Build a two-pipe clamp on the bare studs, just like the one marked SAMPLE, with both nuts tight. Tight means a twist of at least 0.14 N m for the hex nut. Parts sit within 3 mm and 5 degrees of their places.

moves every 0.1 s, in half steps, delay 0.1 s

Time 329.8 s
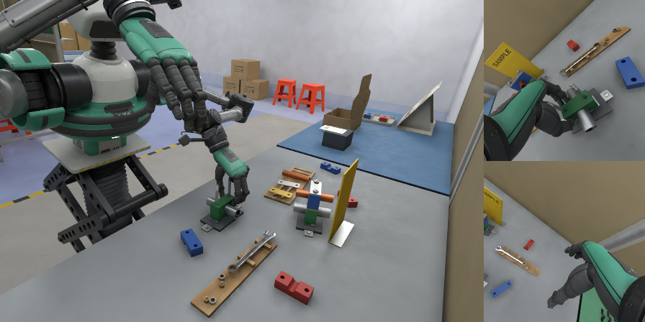C524 R478529360500600501581500441097t515488623i521606624m504606625r487607622l472604602e388525351 L500605420500600497422502563044t515483624i523424625m506424626r490458559l478459553e505566519

Lt500517500i500483500m500483500l500501503
Lt500516500i500482499m500484500r500501505l500500503
Lt500510500i501486499r500500502l500500502
Li501493500r500500502
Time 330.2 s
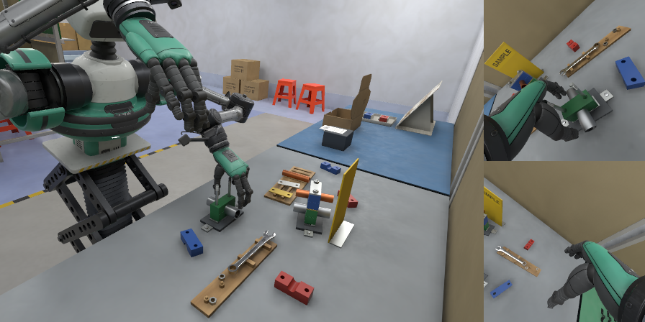C524 R478529360500600501581500441097t515488623i521606624m504606625r487607622l472604602e388525351 L500605420500600497422502563085t515503624i523402625m506404625r490460565l478460558e505566519

Li500500501
Li500503500l501500501
Li500503500
L506492505
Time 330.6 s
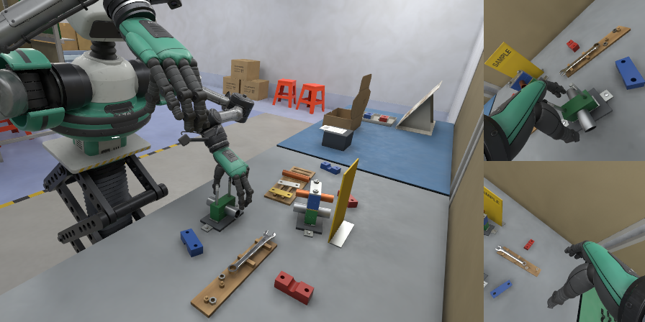C524 R478529360500600501581500441097t515488623i521606624m504606625r487607622l472604602e388525351 L500605420500600497422502563087t515504624i524403625m506403625r490460566l479460559e505566519

L518480513500498500500l500501501
L538476524500496500500
L559484535502494501500
L572492544502492501500
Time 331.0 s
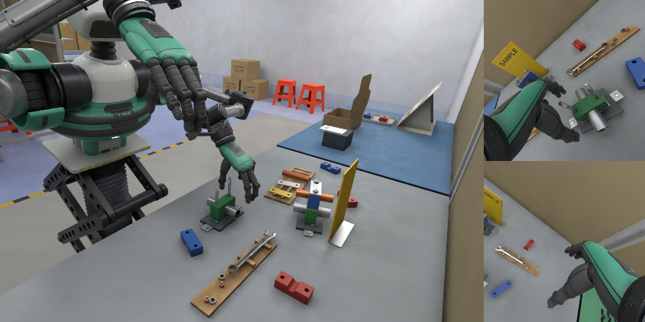C524 R478529360500600501581500441097t515488623i521606624m504606625r487607622l472604602e388525351 L508601425500600497421501561087t515504624i524403625m506403625r490460566l479461560e506563525

L581496550501492498500
L584498551501492498500
L584498551500492500500e491472549
L581500550500492500500
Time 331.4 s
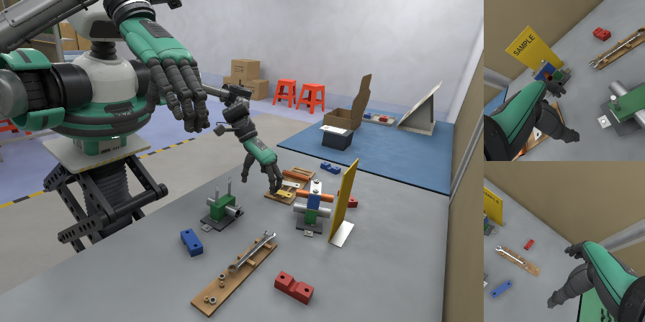C524 R478529360500600501581500441097t515488623i521606624m504606625r487607622l472604602e388525351 L526600436500600498417501556087t515504624i524403625m506403625r490460566l479461560e504558537

L575500547501492498500
L563506540502494501500
L546512530500496500500
L527512519501496498500
